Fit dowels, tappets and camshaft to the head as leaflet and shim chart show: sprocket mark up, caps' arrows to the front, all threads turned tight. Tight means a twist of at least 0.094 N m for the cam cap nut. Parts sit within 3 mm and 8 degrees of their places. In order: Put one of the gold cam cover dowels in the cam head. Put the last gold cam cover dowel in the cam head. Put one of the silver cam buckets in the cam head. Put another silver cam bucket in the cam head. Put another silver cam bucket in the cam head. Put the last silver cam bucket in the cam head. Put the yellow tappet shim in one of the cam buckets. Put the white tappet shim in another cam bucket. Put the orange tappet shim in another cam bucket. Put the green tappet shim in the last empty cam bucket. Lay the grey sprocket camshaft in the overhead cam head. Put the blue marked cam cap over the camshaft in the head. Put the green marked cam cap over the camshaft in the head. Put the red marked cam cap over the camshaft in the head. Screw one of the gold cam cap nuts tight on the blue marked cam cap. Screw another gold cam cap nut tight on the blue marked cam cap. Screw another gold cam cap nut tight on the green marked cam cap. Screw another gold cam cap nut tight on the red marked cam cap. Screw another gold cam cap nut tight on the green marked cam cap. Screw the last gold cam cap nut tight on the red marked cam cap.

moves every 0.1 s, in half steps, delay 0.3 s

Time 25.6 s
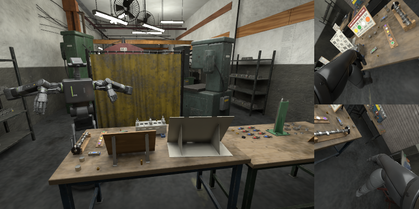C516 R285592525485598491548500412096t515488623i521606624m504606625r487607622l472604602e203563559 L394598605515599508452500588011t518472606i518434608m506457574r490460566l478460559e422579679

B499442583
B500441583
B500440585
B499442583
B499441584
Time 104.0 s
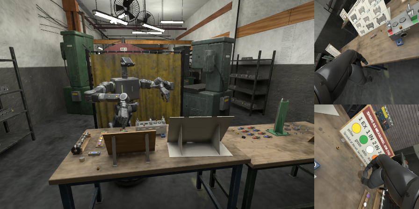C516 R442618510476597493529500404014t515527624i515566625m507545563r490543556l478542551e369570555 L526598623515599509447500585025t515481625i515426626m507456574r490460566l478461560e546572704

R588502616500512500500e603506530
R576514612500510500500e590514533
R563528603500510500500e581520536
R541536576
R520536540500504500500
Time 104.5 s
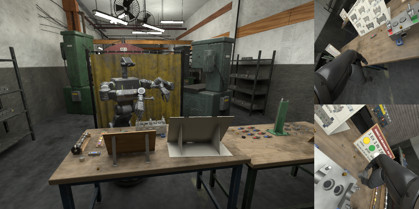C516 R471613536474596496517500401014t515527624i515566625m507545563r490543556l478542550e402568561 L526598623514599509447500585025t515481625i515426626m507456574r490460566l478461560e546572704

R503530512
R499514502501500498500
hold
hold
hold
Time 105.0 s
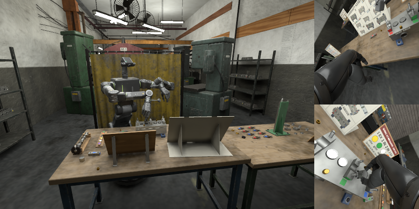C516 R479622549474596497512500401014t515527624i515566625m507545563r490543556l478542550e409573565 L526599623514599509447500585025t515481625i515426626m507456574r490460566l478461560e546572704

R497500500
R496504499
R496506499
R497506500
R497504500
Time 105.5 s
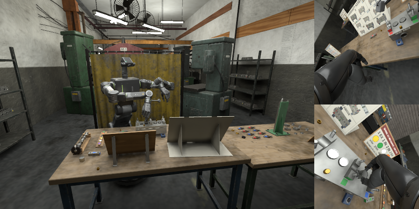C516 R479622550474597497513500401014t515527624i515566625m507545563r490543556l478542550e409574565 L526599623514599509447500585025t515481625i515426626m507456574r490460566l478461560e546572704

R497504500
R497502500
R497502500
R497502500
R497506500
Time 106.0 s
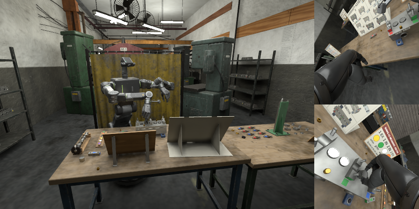C516 R479624549474597497512500401014t515527624i515566625m507545563r490543556l478542550e409575565 L526599623514599509447500585025t515481625i515426626m507456574r490460566l478461560e546572704

R497508500
R499510502
R499508502
R497504500
R497502500
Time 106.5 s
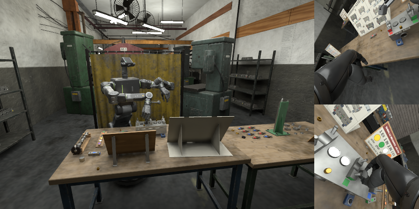C516 R479626549474597497512500401014t515527624i515566625m507545563r490543556l478542550e409576565 L526599623514599509447500585025t515481625i515426626m507456574r490460566l478461560e546572704

hold
hold
Rt501511498
R497496500t501505499i501495499
Rt500499500i500501500
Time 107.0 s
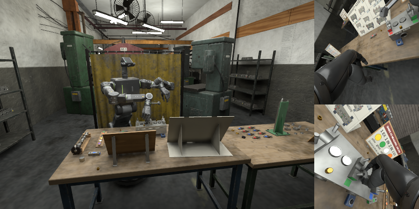C516 R479627549474597497512500401014t515527624i515566625m507545563r490543556l478542550e409576565 L526599623514599509447500585025t515481625i515426626m507456574r490460566l478461560e546572704

hold
R499494502t500499500i500501500
R499486502t500498500i500502500
R497472500t500497500i500503500
R497450500t500495500i500507500m500499504r500499502l500499501
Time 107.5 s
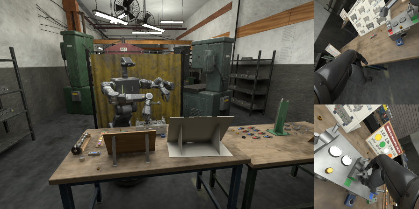C516 R479627549474597497512500401016t515525624i515567626m507545563r490543556l478542550e409576565 L526599623514599509447500585025t515481625i515426626m507456574r490460566l478461560e546572704

R497430500m500498507r500498506l501498505e504448495
R497418500m500498508r500499505l500498504e504424495
R497418500i500501500m500500506r500499503l501499505e500416497
R497436500m500501504r500498504l500499504e502436501
R497458500l501499504e505458504
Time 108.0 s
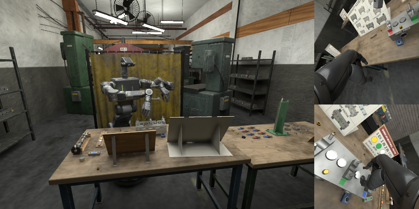C516 R479614549474597497513500401024t515520624i515574626m507543570r490541560l478540554e409566564 L526598623514599509447500585025t515481625i515426626m507456574r490460566l478461560e546572704

R497480500l500500502e503480502
Rr500500502l500500501
hold
Rr500501501
hold
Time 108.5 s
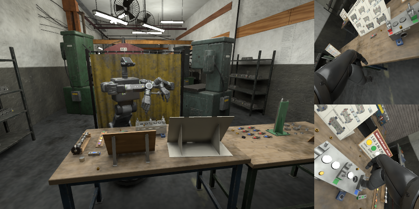C516 R479605550474597497512500401025t515520624i515575626m507544574r490539564l479539559e409557564 L526599623514599509447500585025t515481625i515426626m507456574r490460566l478461560e546572704

hold
hold
R496498499
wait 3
B502500500
B508500498
B512500498
B508500498
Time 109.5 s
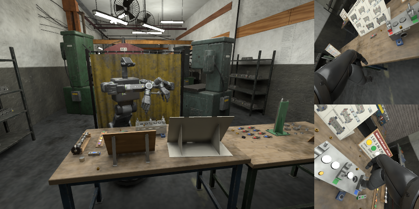C516 R479605549474597497512500401025t515520624i515575626m507544574r490540566l478539559e409557564 L526599623514599509447500585025t515481625i515426626m507456574r490460566l478461560e546572704

hold
hold
hold
hold
hold
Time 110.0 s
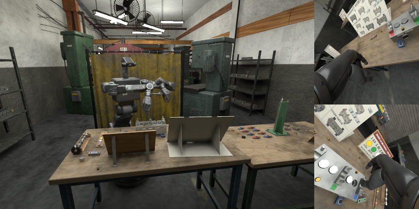C516 R481605545474596498512501401025t515520624i515575626m507544574r490540566l478539559e410557561 L528599619514599509447500585025t515481625i515426626m507456574r490460566l478461560e548572700

hold
hold
R496498502
hold
hold
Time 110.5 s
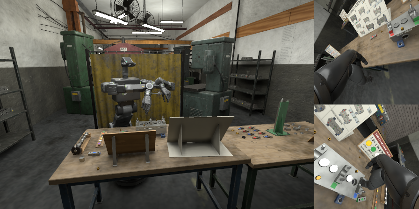C516 R480605546474597497512500401025t515520624i515575626m507544574r490540566l478539559e411557562 L528599619514599509447500585025t515481625i515426626m507456574r490460566l478461560e548572700

hold
B501499500
hold
hold
hold
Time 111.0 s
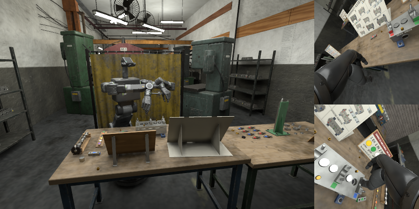C516 R480605546474597497512500401025t515520624i515575626m507544574r490540566l478539559e410557561 L528599620514599509447500585025t515481625i515426626m507456574r490460566l478461560e548572700

hold
R492486497
R481478486t500498500i500502500
R455476461500496500500
R427482437500494500500t500498500
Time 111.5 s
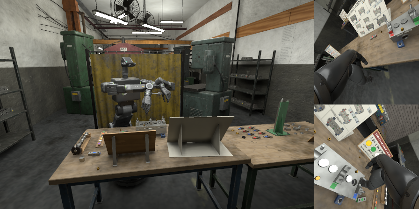C516 R480605546474597497512500401025t515520624i515575626m507544574r490540566l478539559e410556561 L528599619514599509447500585025t515481625i515426626m507456574r490460566l478461560e548572700

R405488416500492500500e397492465
R394492405500492500500e388496468
R391498402500492500500e385500476
R391502405501492498500e389506484
R391504405500492500500e393510492
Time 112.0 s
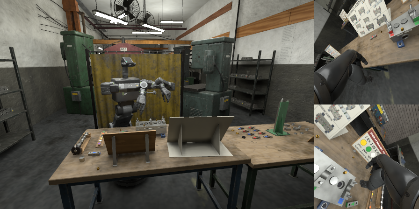C516 R464600531474596496516500401028t515518624i515576626m507544574r490540566l478539559e390554554 L528599619514599509447500585025t515481625i515426626m507456574r490460566l478461560e548572700

R391508405500492500500e400508500
R392514404498492499500
R392514404498492499500
R391520405500492500500
R394522408500492500500
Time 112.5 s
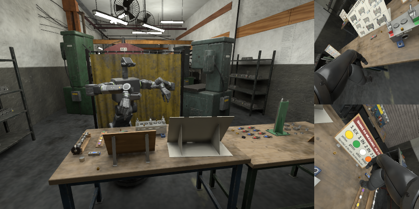C516 R437602507475597495523501403028t515518624i515576626m507544574r490540566l478539559e363556552 L528598619514599509447500585025t515481625i515426626m507456574r490460566l478461560e548572700

R397528407498492499500e448512513
R397534407498492499500
R399540409498492499500
R401550413498492499500
R404566418497492500500
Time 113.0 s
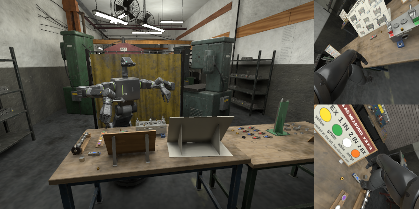C516 R409609482475597493531501405028t515518624i515576626m507544574r490540566l478539559e349561555 L527599619515599509447500585025t515481625i515426626m507456574r490460566l478461560e548572700

R414578425497494500500
R438590443498496499500
R459592461498496499500
R482576481
R496548495
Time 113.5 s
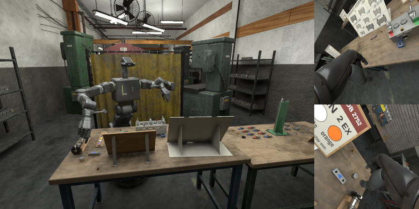C516 R385625460476597491536501407028t515518624i515576626m507544574r490540566l478539559e351570555 L527598619515599509447500585025t515481625i515426626m507456574r490460566l478461560e548572700

R503522502
hold
hold
hold
hold
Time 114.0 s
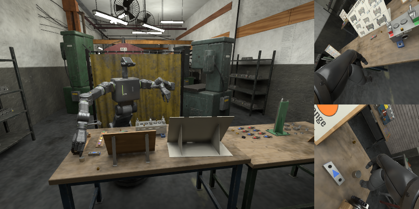C516 R381639456476597490538500407028t515518624i515576626m507544574r490540566l478539559e355577555 L527598619515599509447500585025t515481625i515426626m507456574r490460566l478461560e548572700

hold
R503496502
R505496504
hold
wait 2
R500508503e504498498
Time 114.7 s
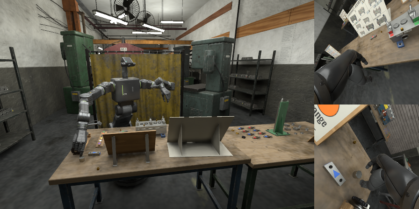C516 R382639456476597490538500407028t515518624i515576626m507544574r490540566l478539559e355576555 L527598619515599509447500585025t515481625i515426626m507456574r490460566l478461560e548572700

R500520503
R500530503
R498534503
R498526503
R499518502500502500500
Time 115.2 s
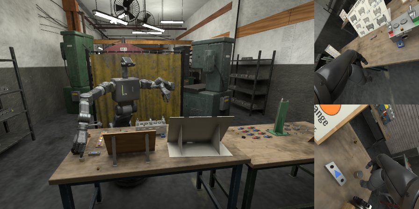C516 R382642457476597490538500407028t515518624i515576626m507544574r490540566l478539559e357578554 L527598619515599509447500585025t515481625i515426626m507456574r490460566l478461560e548572700

hold
hold
hold
Rt500505500i500494500
hold
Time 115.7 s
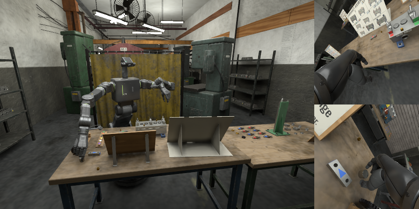C516 R382648457476597491537500407028t515518624i515576626m507544574r490540566l478539559e359580555 L527598619515599509447500585025t515481625i515426626m507456574r490460566l478461560e548572700

Rt500505500i500494500
Rt500504500i500494500
Rt500504500i500494500
Rt500504500i500494500
Rt500504500i500498500
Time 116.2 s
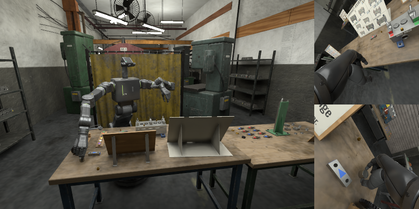C516 R382648457476597491537500407018t515523624i515569626m507544574r490540566l478539559e359580555 L527598619515599509447500585025t515481625i515426626m507456574r490460566l478461560e548572700

Rt500503499i501495498
Rt500507498i501491497m500500498r500500498l501500499
Rt501511497i502487496m500500497r500500497l501501497
Rt501512497m500500497
Rm500500497r500500497l501500497
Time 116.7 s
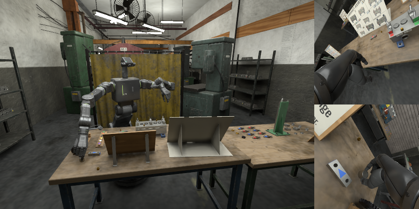C516 R382648457476597491537500407015t515525624i515565625m507544573r490540565l479539559e359580555 L527598619515599509447500585025t515481625i515426626m507456574r490460566l478461560e548572700

Ri501489497m500500497r500500497l500500498
Rm500500497l500500498
Rm500500497r500500497l500500498
hold
Rm500500497r500501497l500501498
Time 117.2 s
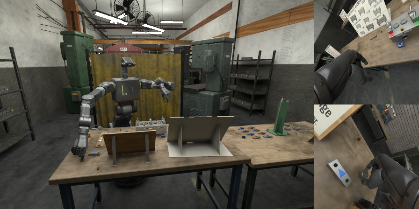C516 R382648457476597491537500407014t515526624i515565625m507544569r491540561l479540555e359580555 L527598619515599509447500585025t515481625i515426626m507456574r490460566l478461560e548572700

hold
R498496503m500500497l500501498
Rm499501498r499501499l500501499
hold
hold
R500488503r500502499
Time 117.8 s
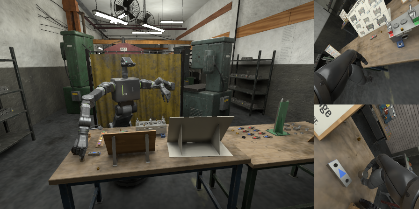C516 R381648457476597491537500407014t515526624i515565625m507544563r491541557l479541552e358580555 L527598619515599509447500585025t515481625i515426626m507456574r490460566l478461560e548572700

R500476503
R502456504
R506438509
R518414523
R535400539500502500500
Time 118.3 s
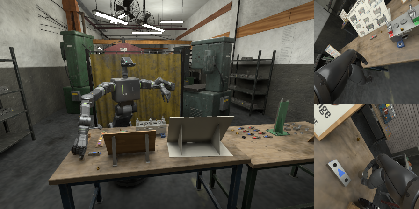C516 R381645457476597491537500407014t515526624i515565625m506545563r490543556l478542551e356578555 L527598619515599509447500585025t515481625i515426626m507456574r490460566l478461560e548572700

R555400559500506500500e460446507
R571408576500506500500e472450504
R582422587500506500500
R587434593502508501500
R592446597502508501500
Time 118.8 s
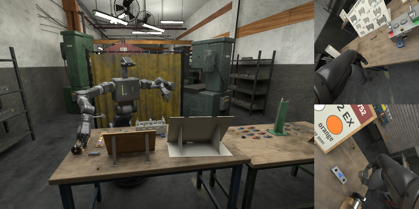C516 R390624466476597491535500406014t515526624i515565625m506545563r490543556l478542551e346566556 L527598619515599509447500585025t515481625i515426626m507456574r490460566l478461560e548572700

R595452599502508501500e526478492
R594462601503508500500e536478489
R596468602503508500500e547482488
R597476603502508501500e564486485
R600478606500508500500e576488485
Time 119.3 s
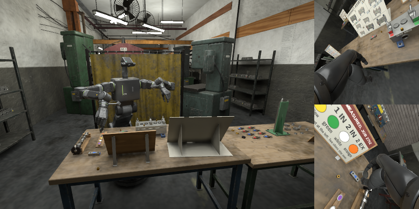C516 R410610487475596492530499404014t515526624i515565625m506545563r490543556l478542551e347561556 L527599619515599509447500585025t515481625i515426626m507456574r490460566l478461560e548572700

R599486605500508500500e584486488
R597490603502508501500
R596492602502508501500
R595500604503508500500
R594506601501508498500e610500510
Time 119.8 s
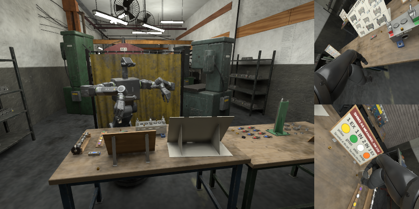C516 R435605512475597493523499403014t515526624i515565625m506545563r490543556l478542551e363558552 L527599619514599509447500585025t515481625i515426626m507456574r490460566l478461560e548573700

R593512600500508500500e611490519
R581520589500508500500e602484524
R566532572500506500500e585482527
R537552543e554500518
R514566518e528520509
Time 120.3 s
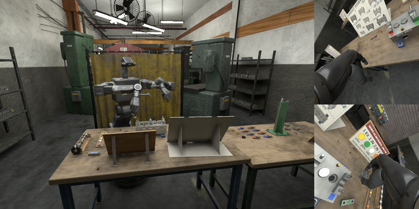C516 R460605538474597496516500401014t515526624i515565625m506545563r490543556l478542551e390556554 L528599619515599509447500585025t515481625i515426626m507456574r490460566l478461560e548572700

R498562503
R497542500
R497520500
R499504502
hold
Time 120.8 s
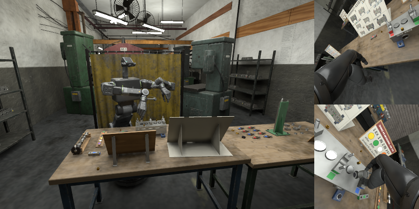C516 R469620548474597496513500401014t515526624i515565625m506545563r490543556l478542551e402559557 L528598619515599509447500585025t515481625i515426626m507456574r490460566l478461560e548572700

R497498500
hold
hold
hold
R496498499
hold
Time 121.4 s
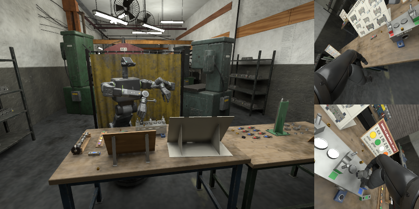C516 R470622548474597496513500401014t515526624i515565625m506545563r490543556l478542551e402560557 L528599619514599509447500585025t515481625i515426626m507456574r490460566l478461560e548572700

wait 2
R497500500
R499504502
R499508502
R499506502
R497504500
